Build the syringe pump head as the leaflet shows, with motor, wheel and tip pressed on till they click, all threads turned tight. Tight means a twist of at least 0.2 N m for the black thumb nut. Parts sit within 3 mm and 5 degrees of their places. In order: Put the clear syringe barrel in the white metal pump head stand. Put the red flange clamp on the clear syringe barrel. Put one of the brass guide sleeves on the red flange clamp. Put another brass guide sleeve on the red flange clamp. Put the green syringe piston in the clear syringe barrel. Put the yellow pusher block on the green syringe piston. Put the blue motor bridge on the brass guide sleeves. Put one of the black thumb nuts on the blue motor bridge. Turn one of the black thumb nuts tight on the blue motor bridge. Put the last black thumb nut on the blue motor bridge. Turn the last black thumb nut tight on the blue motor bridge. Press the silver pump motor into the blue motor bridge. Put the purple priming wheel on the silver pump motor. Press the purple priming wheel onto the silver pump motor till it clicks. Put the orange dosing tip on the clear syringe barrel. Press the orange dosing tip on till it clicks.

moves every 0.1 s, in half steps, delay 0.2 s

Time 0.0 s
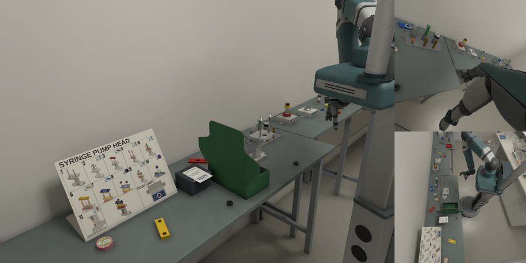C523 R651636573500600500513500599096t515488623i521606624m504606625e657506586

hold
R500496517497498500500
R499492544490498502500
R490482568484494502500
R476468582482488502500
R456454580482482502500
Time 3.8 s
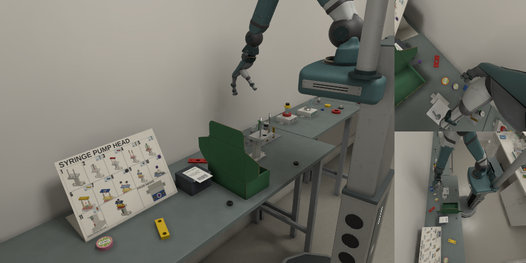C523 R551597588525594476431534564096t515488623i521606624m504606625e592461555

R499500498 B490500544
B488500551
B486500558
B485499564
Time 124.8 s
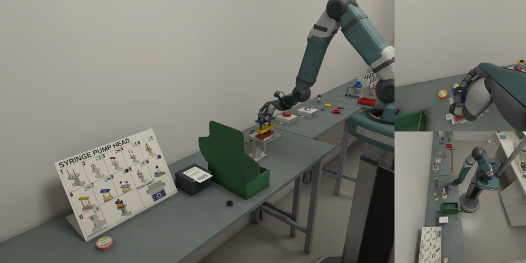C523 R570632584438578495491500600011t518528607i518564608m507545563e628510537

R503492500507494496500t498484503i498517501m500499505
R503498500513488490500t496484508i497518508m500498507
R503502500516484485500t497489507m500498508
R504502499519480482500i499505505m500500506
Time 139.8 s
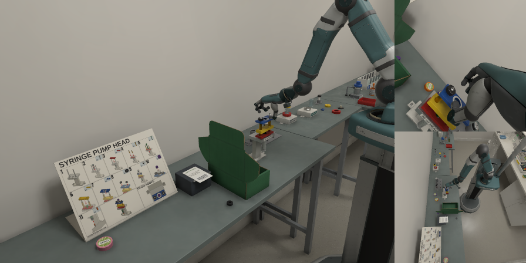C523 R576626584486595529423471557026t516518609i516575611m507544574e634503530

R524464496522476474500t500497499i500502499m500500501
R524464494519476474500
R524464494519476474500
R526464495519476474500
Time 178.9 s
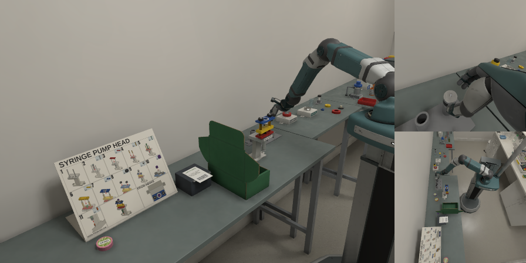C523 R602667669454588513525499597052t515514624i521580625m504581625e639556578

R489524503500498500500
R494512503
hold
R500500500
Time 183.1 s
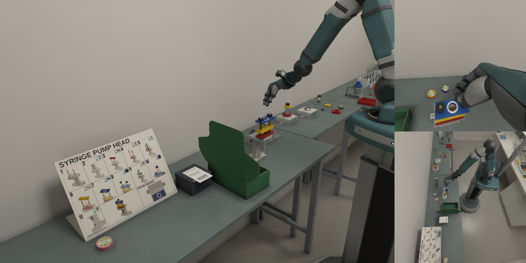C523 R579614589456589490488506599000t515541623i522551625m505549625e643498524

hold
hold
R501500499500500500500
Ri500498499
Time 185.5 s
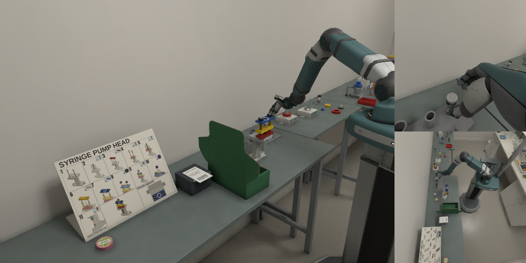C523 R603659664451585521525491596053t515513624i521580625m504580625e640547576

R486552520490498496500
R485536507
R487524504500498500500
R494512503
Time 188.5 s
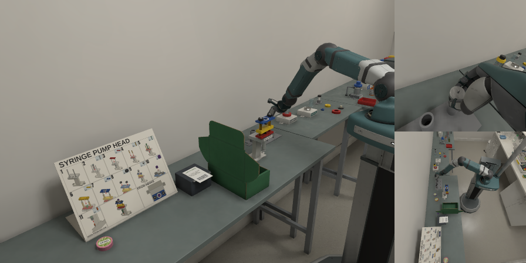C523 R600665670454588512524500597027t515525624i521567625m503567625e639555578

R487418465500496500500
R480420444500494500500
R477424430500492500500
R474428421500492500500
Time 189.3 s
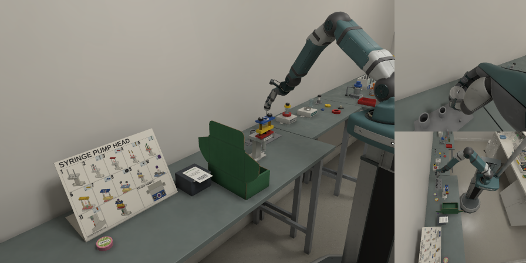C523 R594634648453588509517499599027t515525624i521567625m503567625e639522560

R469442411500488500500
R469444408500488500500
R468446407499488501500
R467448406499486501500
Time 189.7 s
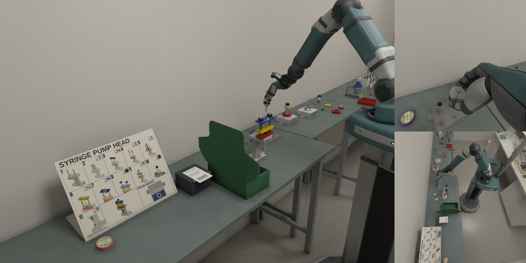C523 R589622630453588506509498600027t515525624i521567625m503567625e640509546

R468454404499484499500
R468458401499484499500
R468466401499484499500
R469478403499484499500
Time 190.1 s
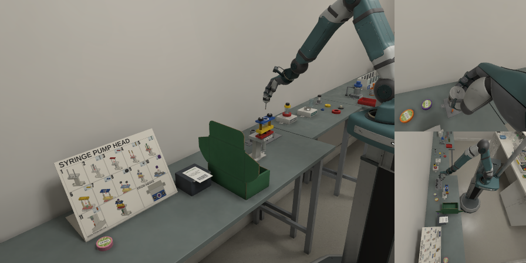C523 R583612611453588501499499600027t515525624i521567625m503567625e643500531

R475496417499484499500
R481516439499488499500
R487526465
R493526485
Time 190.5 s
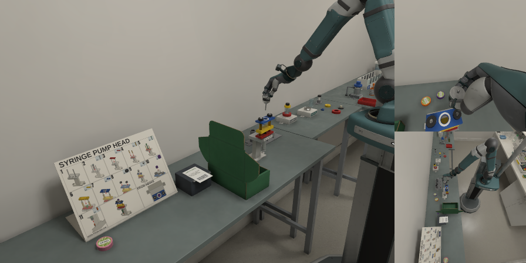C523 R579608593453588495488499599027t515525624i521567625m503567625e645497523

R496518496
hold
R499500499500500500500
hold
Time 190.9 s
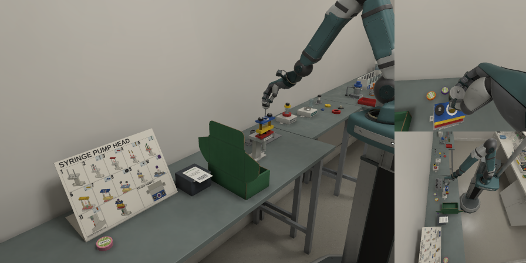C523 R578613590454588494486500599027t515525624i521567625m503567625e643498525

hold
R500504500499498496500
R499508499497496494500
R499510499
R500510500
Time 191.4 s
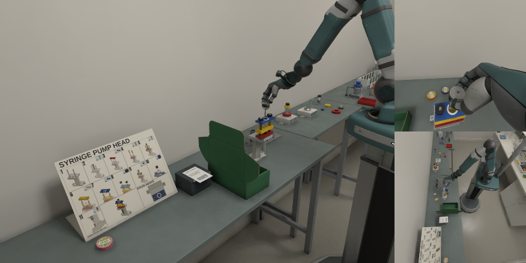C523 R578614590455589493485501599027t515525624i521567625m503567625e643498525

R503510500
R501510501
R500510500
R500508500
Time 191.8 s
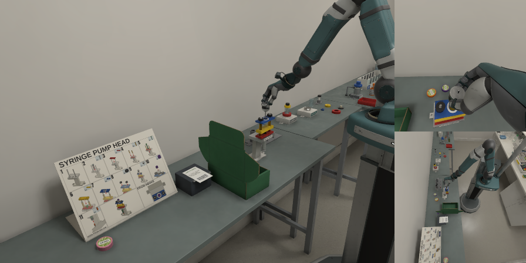C523 R578616589456589492485501599027t515525624i521567625m503567625e641499526

R501506499
hold
R500500500
hold
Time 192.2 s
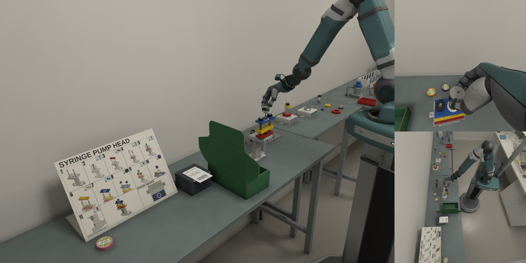C523 R578618589456589492485501599027t515525624i521567625m503567625e641499527

R500502500
R500520500
R500538500
R500542500
R500536500
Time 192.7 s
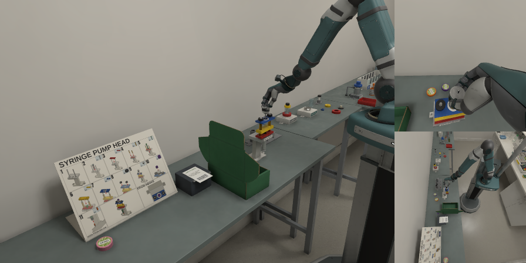C523 R578620589456589492485501599027t515525624i521567625m503567625e638501530

R500526500
R499518499
R496516499
R496520499
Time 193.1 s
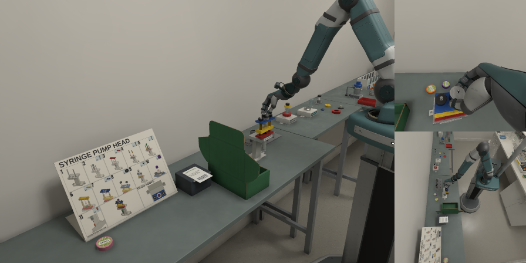C523 R578627590456589492485501599027t515525624i521567625m503567625e635504534

R496524499
R494528497499498499500
R494530497
R491532497
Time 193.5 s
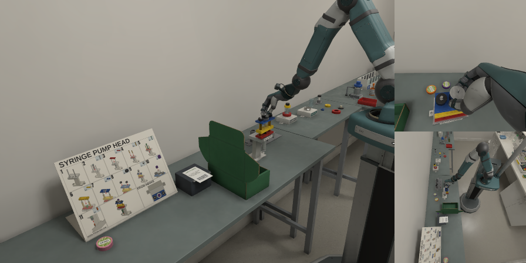C523 R578628590455589493485500599027t515525624i521567625m503567624e634505535

R491534497
R494530497
R494522497
R497512497497500497500
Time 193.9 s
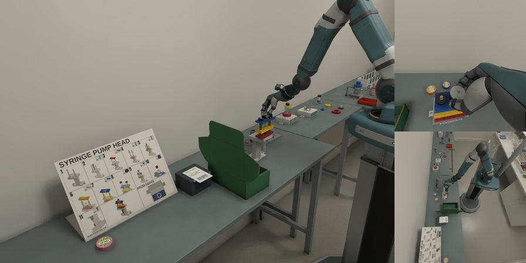C523 R578628590455589493484500599027t516524624i521566625m504566624e634505535

R500502497
R501494499
R501492499499500499500
R503490497
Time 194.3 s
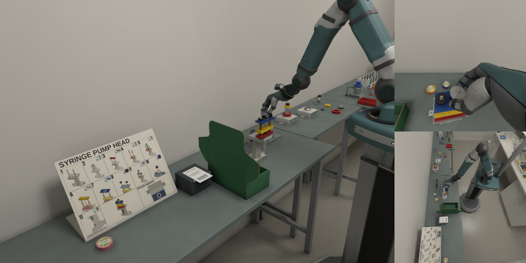C523 R578627590456589492484501599027t515525624i521566625m503567624e635504534

hold
hold
Rt504535486i499476491m501488496
R501488499t501513497i500492498m500496499
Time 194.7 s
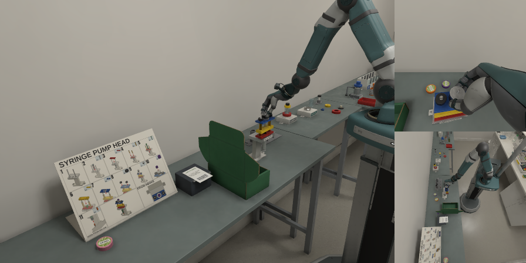C523 R578627590456590492484501599027t515524624i521567625m503566624e636504533

R503472497t500499500i500501500m500501500
R500456497t500497500i499503500m500503500
R500462497t500496500i499505500m500505500
Rt500490500i500510500m500512500
Rt500493500m501508500
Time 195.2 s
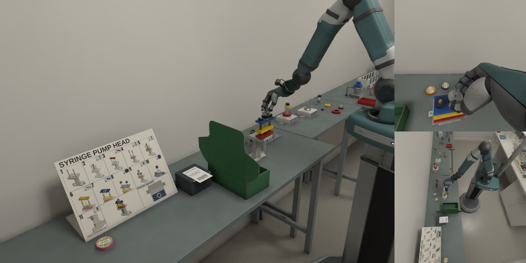C523 R578621589456589492485501599033t515521624i521570625m503570625e639501530

Rt500496500
R501500499
Rt500497501i499505501m500496499
Rt500489501i497513501m500480488
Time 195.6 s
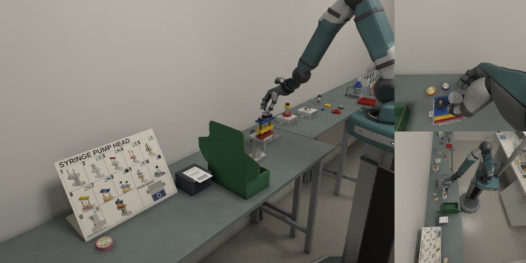C523 R578621589456590492484501599048t515515624i521578625m504578625e639501530

Rt500480500i495522500m501468468
Rt500478498i495522497m502474459
Rt501484498m502487468
Rm501499483
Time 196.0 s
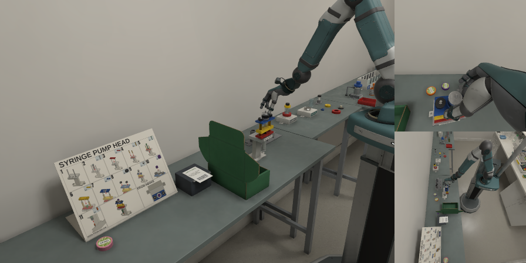C523 R578621589456590492484501599062t515496625i517601626m505546594e639501530

Rt500497499m500499491
hold
hold
hold
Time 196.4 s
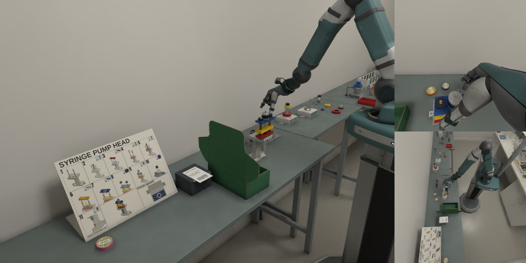C523 R578621589456590492484501599069t515488623i515601625m506544575e639501530

R472502500501498504500
R441506503504494507500
R414518502506490511500
R401528501506490514500
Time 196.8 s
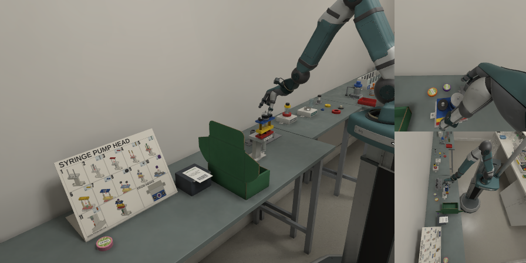C523 R572622590454588492482499598069t515488623i515601625m506543574e636503531

R400538497506490514500
R401548493503490514500
R404556492502492513500
R407562492502494513500
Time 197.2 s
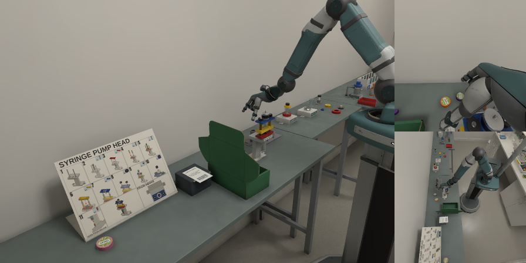C523 R552629589447584492476494597069t515488623i515601625m506543574e623512537

R409566492500494511500
R411568491497494509500
R414570491496496507500
R416574491494496509500
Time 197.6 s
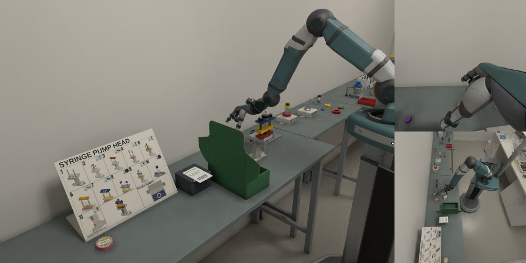C523 R532642588441580488472493596069t515488623i515601625m506543574e609527541

R418576492494496506500
R418576492492498503500
R421578492490498502500
R424578492492498500500
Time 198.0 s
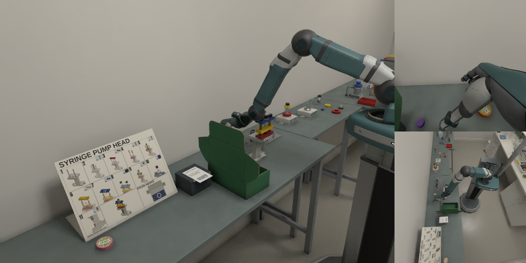C523 R515657586439578483469497595069t515488623i515601625m506543574e598545542

R425576494492498500500
R428572494492500500500
R441560495493500499500
R458544498496500499500
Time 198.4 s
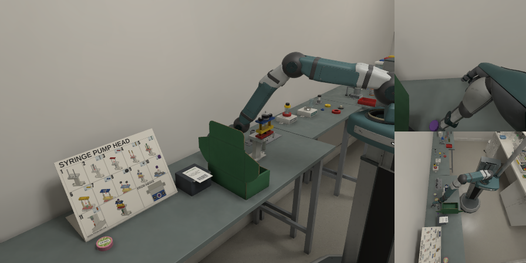C523 R499673583440576477468503595069t515488623i515601625m506543574e591566541

R479522499497500500500
R494508500
hold
hold
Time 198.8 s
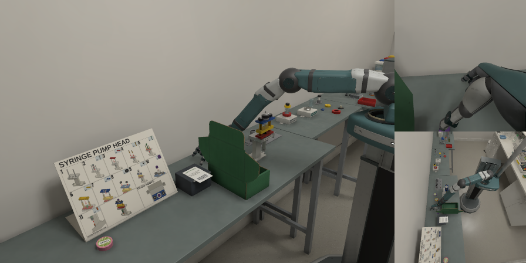C523 R493679583440576475468506594069t515488623i515601625m506543574e589576540

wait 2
R497516492
R494532483500498500500
R496540484
R497530494
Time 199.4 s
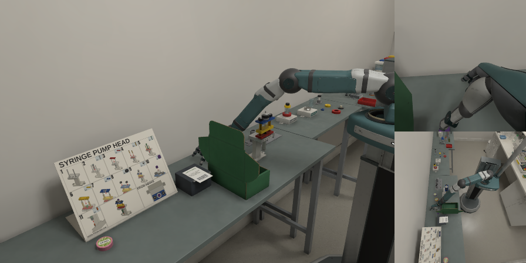C523 R493681582440576475467506594070t515488623i515601625m506543574e589579540

R500518508
R504506524500504500500
R507502538500506500500
R510502549500506500500
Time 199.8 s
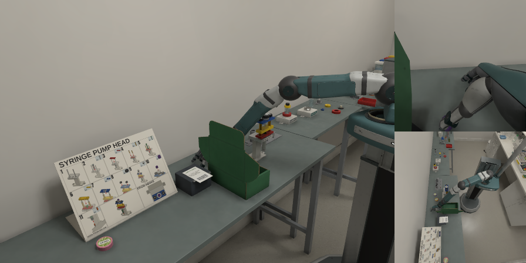C523 R492687581440576474467506594071t516487623i515601625m506543574e590584540

R512502551500506500500
R510500549501506501500t498502501
R509500542501506501500t497503501
R507500532
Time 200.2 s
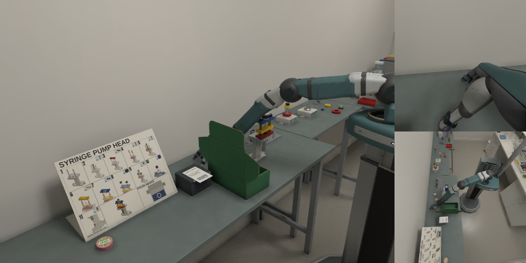C523 R494687591439576477472506596071t517486622i515601625m506543574e592587543

R506494520500502500500
R502486510
R501476504
R501470501t500501500
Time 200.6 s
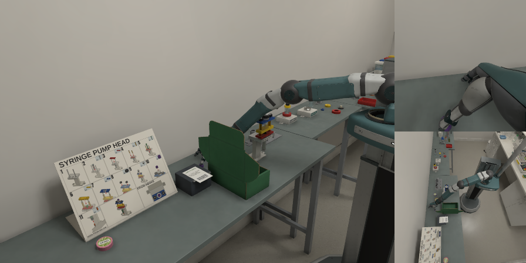C523 R495686596439576479474506596069t515488623i515602625m506543574e593587545

R500478500t501499500
hold
hold
hold
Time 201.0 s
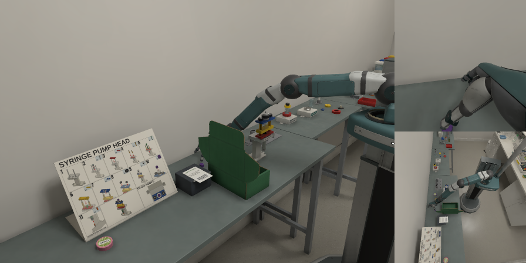C523 R495681597439576479475506597069t515489623i515602625m506543574e593583545

hold
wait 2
R504488487503494494500t500504501i500498500
R508478474504490487500t500516501i500489500
R511472469507484484500t500515500i500490500
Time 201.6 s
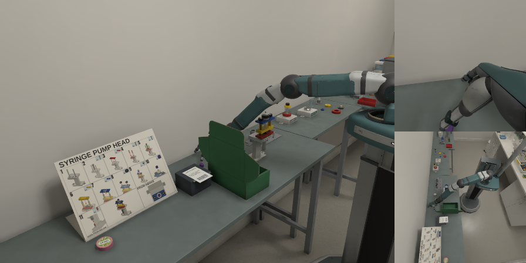C523 R495681596440577479473506596068t515489623i515600625m506543574e592581545

R515480467510482484500t500512497i500493498
R517498469511482486500t500509491i500491488
R518518470511482486500t501512484i501488482
R517524474511484489500t501509486i501490485
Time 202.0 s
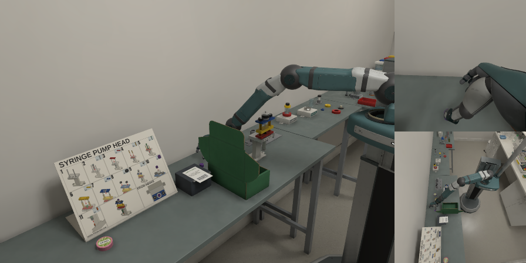C523 R499677590451584478462503593043t515507621i515586623m506543574e591572544

R514520480508488491500t501511491i501491493
R508510489504494496500t499503498i499499501
Rt500512496i501490496m500500497
Rt500502499i501496498m500500499
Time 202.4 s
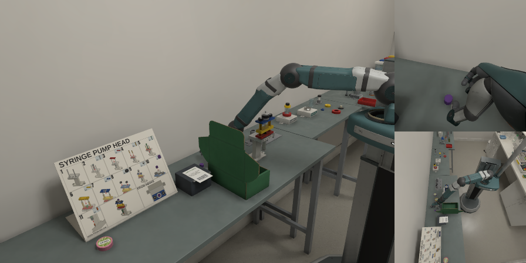C523 R502681586458588479454500589024t516519607i516574609m506543574e591571543

Rt501510497i502487495m500500498
R499502499t500498501i499503502m500500502
R493514496500498500500
R487528493
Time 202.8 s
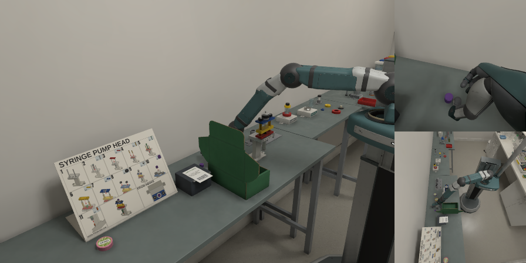C523 R502681586458588478454500589012t517527605i518565606m506543573e591571543

R483536492500498500500i500502500
R482538490500498500500
R483534492500498500500
R487528493500498500500
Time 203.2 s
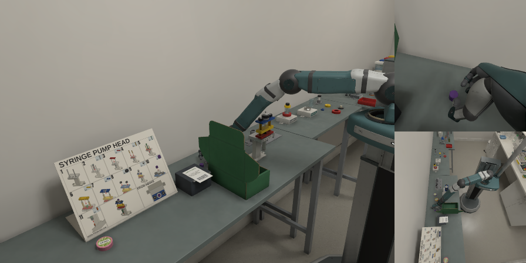C523 R499688584459588478453500588020t516523607i517571608m506543574e590580541

R493514496
hold
R500500500
hold
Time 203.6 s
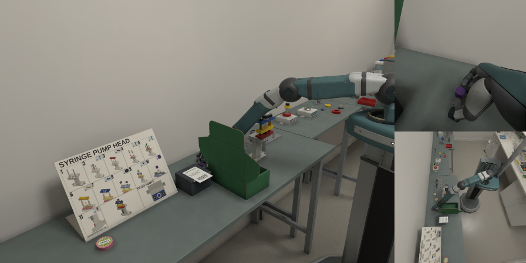C523 R497692583459588477452500588020t516522607i517571608m506543574e590585541

Rt501505500i500495500
hold
Ri501495500
Ri501495500
Rt500501500i500495500
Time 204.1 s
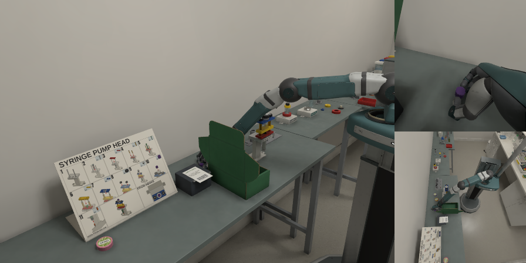C523 R497692583459588477452500588014t517526607i517567608m506543574e590585541

Rt500502500i500495500
Rt500503500i500495500
Rt500500499i500499500
Rt500501498i500498498m500500499
